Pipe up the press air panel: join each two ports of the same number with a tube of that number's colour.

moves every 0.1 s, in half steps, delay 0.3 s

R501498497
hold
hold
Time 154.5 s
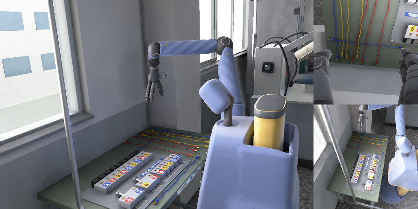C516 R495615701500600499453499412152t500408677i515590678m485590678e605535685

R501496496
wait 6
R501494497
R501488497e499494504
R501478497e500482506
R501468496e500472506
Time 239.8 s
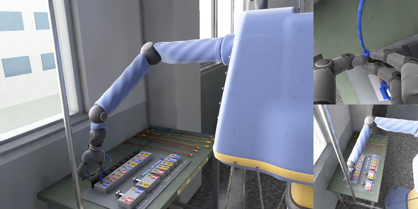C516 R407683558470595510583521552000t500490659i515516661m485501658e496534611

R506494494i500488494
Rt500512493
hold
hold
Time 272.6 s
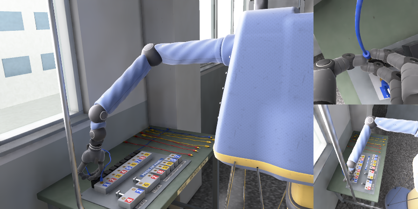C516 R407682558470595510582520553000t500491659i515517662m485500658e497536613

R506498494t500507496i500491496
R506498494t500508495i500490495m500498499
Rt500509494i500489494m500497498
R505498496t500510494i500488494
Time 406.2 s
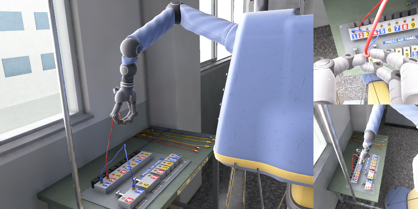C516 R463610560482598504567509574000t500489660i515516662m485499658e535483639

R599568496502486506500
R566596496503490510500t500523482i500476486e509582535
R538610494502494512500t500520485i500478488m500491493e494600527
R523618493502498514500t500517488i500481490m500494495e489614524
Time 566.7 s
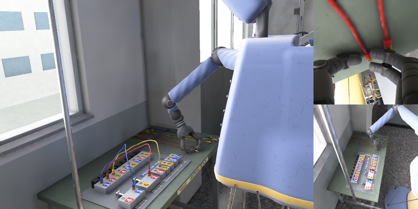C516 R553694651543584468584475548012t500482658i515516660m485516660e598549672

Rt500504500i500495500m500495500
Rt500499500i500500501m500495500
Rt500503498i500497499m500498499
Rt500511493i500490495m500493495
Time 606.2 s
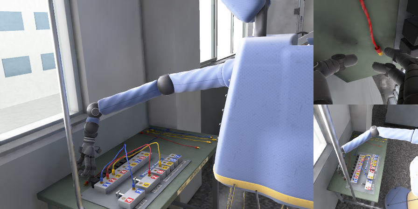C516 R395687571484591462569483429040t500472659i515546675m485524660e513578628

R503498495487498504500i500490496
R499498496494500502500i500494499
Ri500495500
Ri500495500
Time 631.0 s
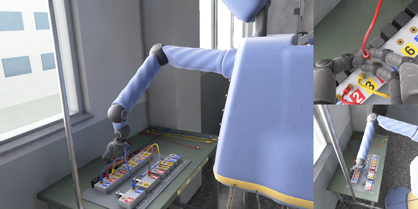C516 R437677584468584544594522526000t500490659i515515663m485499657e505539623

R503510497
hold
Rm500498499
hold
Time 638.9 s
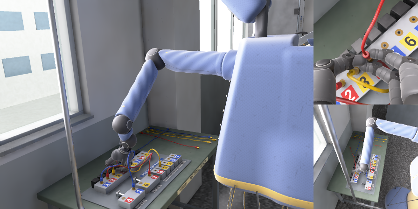C516 R439683582464580548593525527000t500490659i515515663m485498657e501543618

R504502499
R504504499
R504504499
R504504499
R504506499
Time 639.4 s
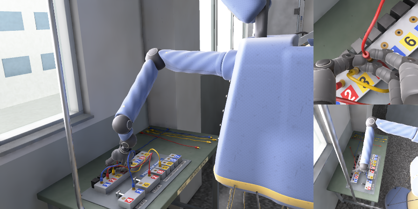C516 R439683582464580548593525527000t500490659i515515663m485498657e501543618

R503506497
hold
hold
hold
R507506496
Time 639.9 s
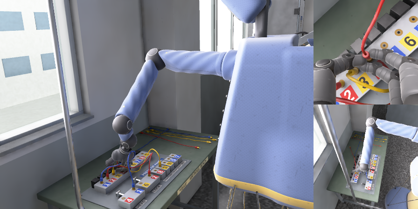C516 R439683582464580548593525527000t500490659i515515663m485498657e501543618

hold
R508506493
hold
R508506493
hold
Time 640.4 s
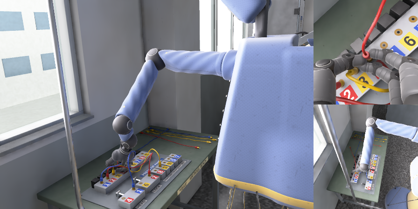C516 R439683582464580548593525527000t500490659i515515663m485498657e501543618

hold
R505502494i500474484m500490492
R503500495t500516488i500480488m500497495
R503498495497500499500t500502495i500493494m500510500
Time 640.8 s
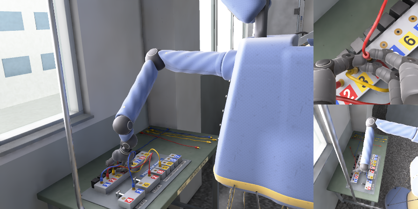C516 R440683582464580548593525528000t500490659i515515663m485498657e501543618

R505496494494500495500t500492500i500502497m500519503
R503490495487500492500t500491500i500502497m500519503
R501484497481500485500t500491501i500503498m500517504
R500482500476502482500t500496500m500511502
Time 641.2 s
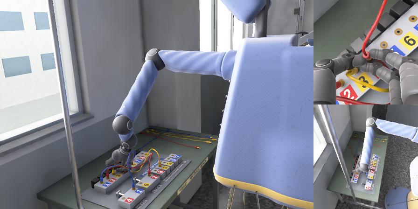C516 R440683582465581547593525527000t500489658i515515662m485502656e502543619

R498482501471502482500t500499500i500501500m500507501e547488550
R498482501471500480500t500501500i500500501
R497480499471500480500m500501500
R500482500474500483500m500499500
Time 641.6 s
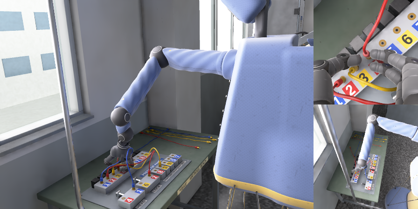C516 R440681581475591534596517523017t500480658i515518659m485521661e511540629

R500484500477500486500m500497500
R501490497487498492500m500496500
Rm500496500
R501498497500500500500
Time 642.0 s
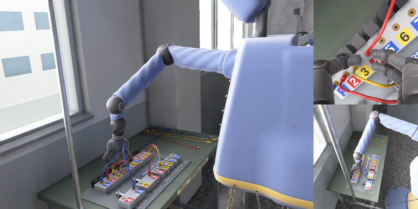C516 R440677581489598515598508520017t500481658i515518660m485523661e518539636

Rm500498499
Rm500498499
hold
hold
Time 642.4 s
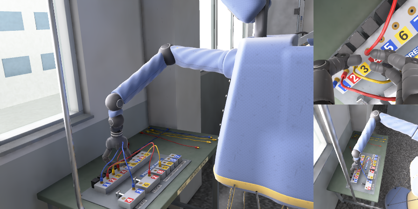C516 R440677581491599511598506521015t500481658i515518660m485519661e518539636

R501498497
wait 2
R499498504t500505500i500495500m500495500
R497500509
R498500507i500495500m500495500
Rt500504500i500495500m500495500
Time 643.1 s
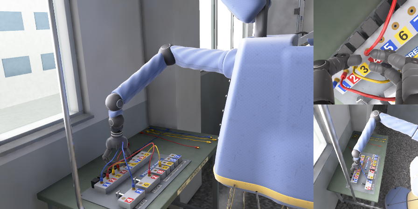C516 R440677582491599511598506521012t500482659i515517660m485516660e519539636

Ri500495500m500495500
R501500496t500504500i500495500m500495500
R502504493t500504500i500494500m500495500
R503506491t500504500i500494500m500495500
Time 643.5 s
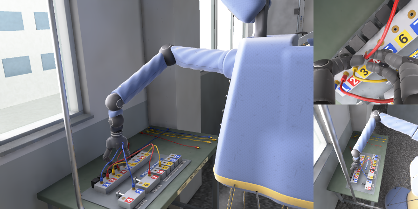C516 R440677583491599511598506521000t500487659i515511660m485510660e519540637

R503512491t500499500i500497499m500496500
R504520492t500503498i500497498m500498499
R505524494t500506497i500495497m500496497
R503526497t500509497i500494498m500495496
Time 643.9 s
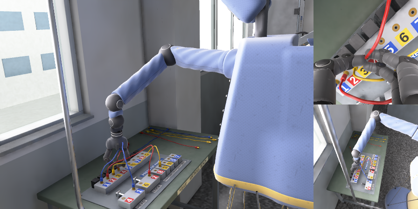C516 R440678582491599511598507521000t500489658i515507660m485504660e518540636

R504526499
R506526498
hold
hold
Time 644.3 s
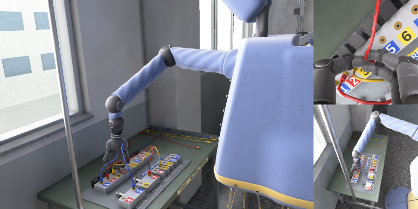C516 R439680582491599511598507521000t500492654i515505657m485502658e518542636

hold
R506512498
R506498498
R505492496
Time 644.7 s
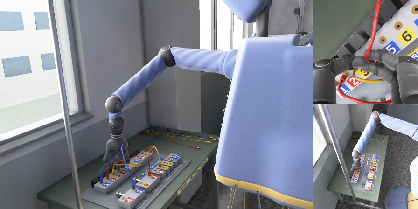C516 R440680582491599511598507521000t500492654i515505657m485502658e518542636

R505488494
Ri500494497
R503492495t500506497i500493496m500495497
hold
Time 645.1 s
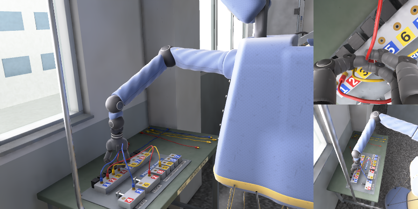C516 R440679582491599511598506521000t500493656i515506660m485503659e519541637

Rm500494497
hold
hold
hold
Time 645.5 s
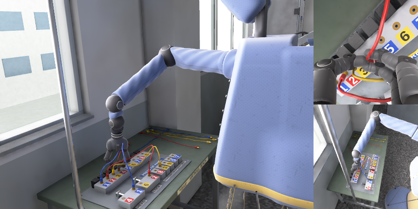C516 R440679582491599511598506521000t500493657i515505660m485503659e519541637

hold
R501502497
R501510497
R503518497i500493496e492512494
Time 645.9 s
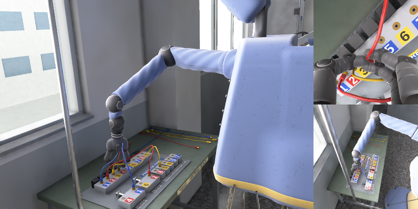C516 R440679582491599511598506521000t500493657i515505660m485503659e519541637

R503526497
R501526496
R501528496
R503528495i500495500
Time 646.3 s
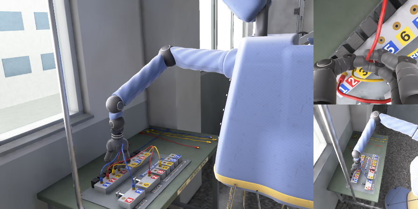C516 R440680582491599511598507521000t500493655i515504657m485503659e518541636

R505528496
R505528496
hold
hold
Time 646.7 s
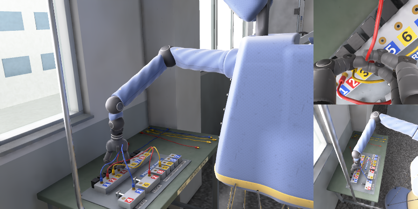C516 R440681582491599511598507521000t500493654i515503655m485502658e517542636

R505530496
R505532496
R505534496
R507534496
R507534496
hold
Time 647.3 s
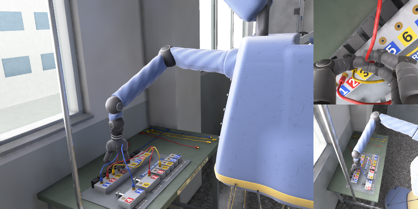C516 R440681582491599511598507521000t500493653i515503655m485502657e517542636

hold
R507522496
R507508496
R505500496
R505496496
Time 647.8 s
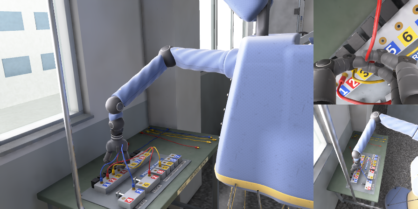C516 R440681582491599511598507521000t500493654i515502655m485502657e517542636

R505490494
R505488494
Rt500506497
R503492497i500495497
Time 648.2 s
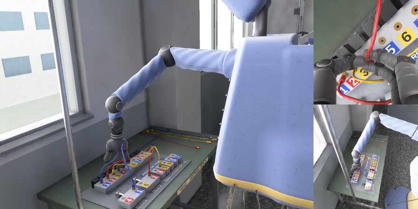C516 R440680582491599511598506521000t500493656i515503659m485503659e518541636

Rt500507496m500494496
hold
hold
Ri500494496m500493496
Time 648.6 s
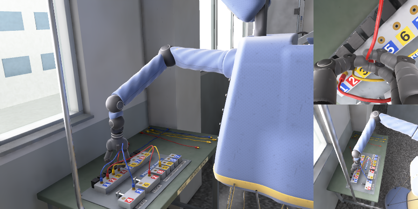C516 R440679582491599511598506521000t500493657i515503659m485503660e519541637

hold
Rt500504497i500497497m500496497
Rt500496499i500506499m500506499
Rt500487502i500515500m500515500
Rt500485503i500517501m500516501
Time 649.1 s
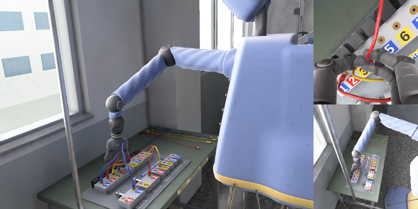C516 R440679582491599511598506521000t500493657i515503659m485503660e519541637

Rt500488502i500515501m500515501
Rt500495500i500510501m500511501
R499498498i500503500m500508500
Ri500499500
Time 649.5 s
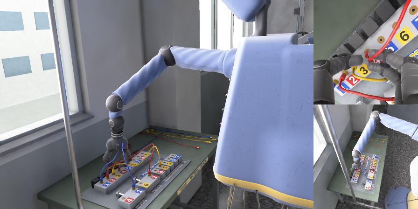C516 R440679582491599511598506521017t500479659i515519660m485518660e519540637

Rm500502500
Rm500499500
R505490494494500495500i500499500
R509478489486500490500m500498500
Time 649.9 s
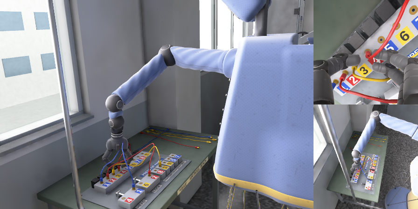C516 R440679582491599511598506521023t500478658i515522660m485525660e518540636

R510460486478500482500m500498500
R508442485469500476500m500498500
R492422502472502477500m500498500
R473408527480506483500m500498500e503462497
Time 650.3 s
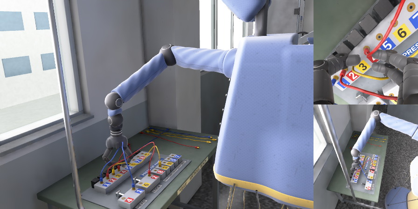C516 R442674580499600501598500520021t500478658i515521660m485523660e520539638

R449422551489514493500
R430450572497524499500
R432472586503538501500
R444482591505554503500
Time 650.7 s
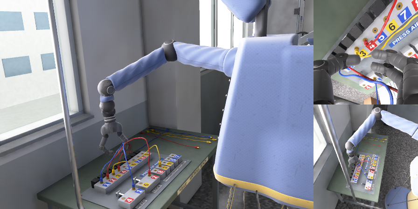C516 R436657585510598486598492515020t500478659i515521660m485521660e522533639

R463488589504564501500
R477490582504568501500
R484492576504570501500e524522522
R484492576504570501500e523518520
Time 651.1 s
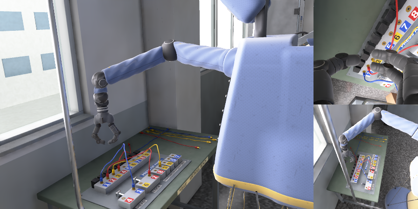C516 R423653605505599484597492477020t500478659i515521660m485521660e524535640

R486494576503570501500e523524520
R492498574500568500500e523528520
R499502571500568500500
R505504570501570502500
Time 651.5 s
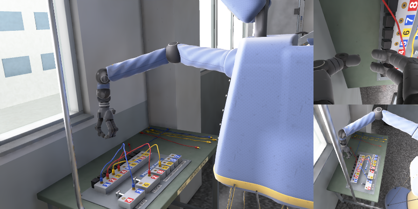C516 R419652623496599486571493430020t500478659i515521660m485521660e530539645

R511508563499570504500
R517510562497568505500
R522514556497568505500
R524516556498570507500
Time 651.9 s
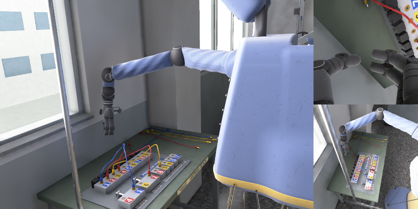C516 R420654639488599489524492403020t500478659i515521660m485521660e538545651

R524518556498568507500e549532524
R526516557500568506500e542524520
R525514555502568508500e541526519
R526516557502570508500e532530515
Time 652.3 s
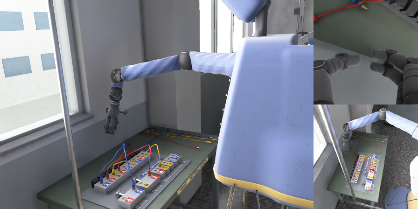C516 R424658653479598495472490405020t500478659i515521660m485521660e550552658

R527518554502570506500e524532509
R526514557502570508500e519526507
R528516556504570507500e509520503
R527516552506568505500
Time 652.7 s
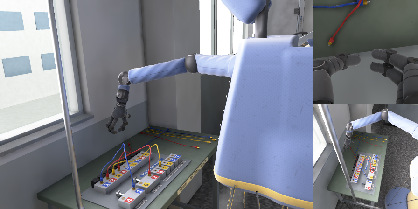C516 R430662667476597509428488432020t500478659i515521660m485521660e558557662

R527518552508568504500
R524520551508566506500
R522530545512564505500
R523544539518558503500
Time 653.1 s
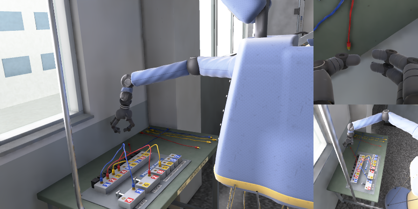C516 R436666680480595524404485478020t500478659i515521660m485521660e560561662

R518556532524552503500e452536473
R514564525526546502500e441540466
R510556520525538501500
R508544512518528498500
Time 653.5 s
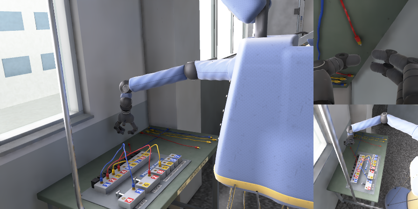C516 R441677691491591541404481521020t500478659i515521660m485521660e554568659

R504522505512516498500
hold
R503496497
hold
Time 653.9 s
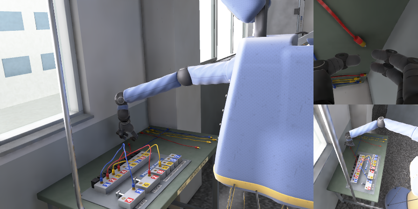C516 R442687695502584554411477539020t500478659i515521660m485521660e544575653

hold
hold
hold
R499496496
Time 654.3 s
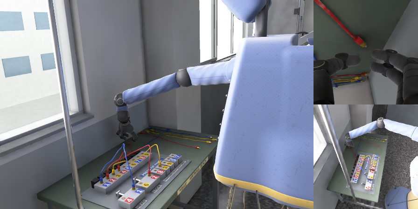C516 R442687695502584554411477539020t500478659i515521660m485521660e543575652

hold
hold
R503496495500498500500
R504502492500490500500
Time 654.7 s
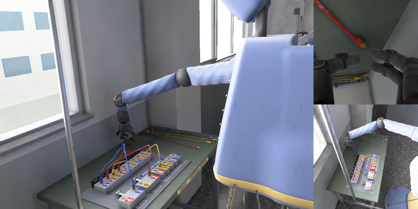C516 R442687695502584554411477539020t500478659i515521660m485521660e543575652

R505510490500482500500
R507514487501474502500
R506514486501472502500
R505516488500474500500
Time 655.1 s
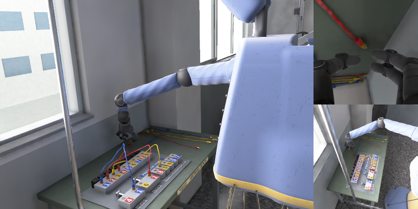C516 R443688694499584554408478532020t500478659i515521660m485521660e547575654

R503518489500478500500
R501518491501488502500
R501514496
R502506499
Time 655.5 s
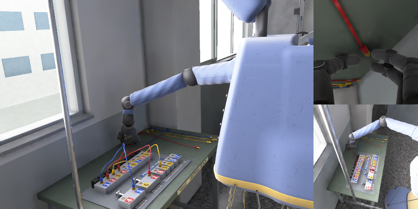C516 R443693692488584553404478514020t500478659i515521660m485521660e555575658

hold
hold
R502498499t500499501
R503496501e498494501
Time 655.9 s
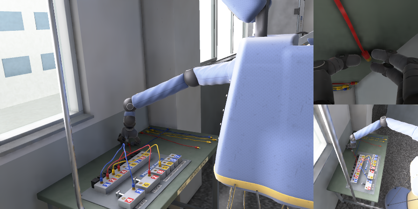C516 R443694691487584553403477512019t500479658i515521660m485521660e555576658

R503498501e497500499
R500500500e499506498
Rt500499501
hold
hold
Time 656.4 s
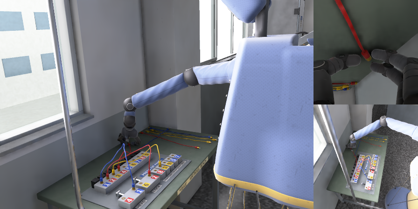C516 R443694692487584553403477512019t500479658i515521660m485521660e555575658

Rt500504501i500495500m500495500
hold
Rt500504500i500495500m500495500
Rt500504500i500495500m500495500
R503502497500500500500i500495500m500495500
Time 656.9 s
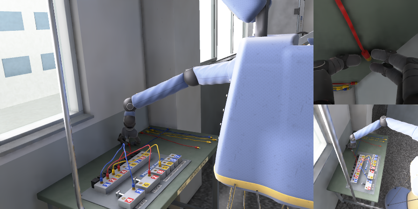C516 R443694692487584553403477512014t500481659i515518660m485517660e555575658

Rt500503500m500495500
Rt500504500i500495501m500495500
Rt500504500m500495500
Rt500499499i500500501m500501500
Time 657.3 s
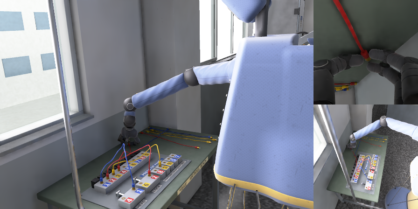C516 R443694692486584553404477512006t500485659i515515659m485512660e555575658

R504502499t500507494i500493496m500495496
Rt500515488i500486492m500489492
Rt500521485i500481489m500484489
Rt500519486m500489493
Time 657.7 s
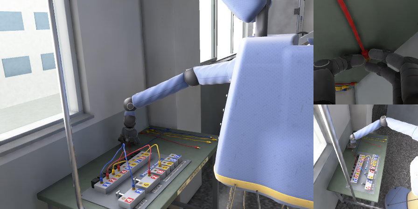C516 R443694692486584553404476512003t500486658i515515660m485509659e555575658

Rt500518488i500479490m500491495
hold
Rt500518488m500490495
Rt500519488i500478489
